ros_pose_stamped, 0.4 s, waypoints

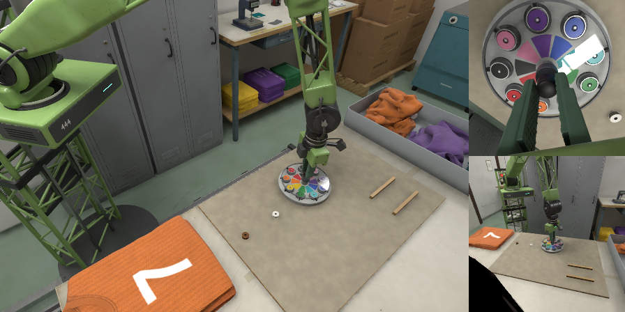R 856 111 68, 0 0 -100, 44 -90 0, 20. Base. Camera 779 -555 741, -18 71 -68, 97 24 -1
pose: {position: {x: 0.8556, y: 0.1113, z: 0.0685}, orientation: {x: -0.975, y: -0.223, z: -0.001, w: 0.000}}
gripper: {position: 0.0205}
base: {forward: 0.0000, left: 0.0000, turn_left: 0.000}

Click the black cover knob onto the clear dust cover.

pose: {position: {x: 0.8559, y: 0.1114, z: 0.0633}, orientation: {x: -0.975, y: -0.223, z: -0.001, w: 0.000}}
gripper: {position: 0.0097}
base: {forward: 0.0001, left: 0.0000, turn_left: 0.000}
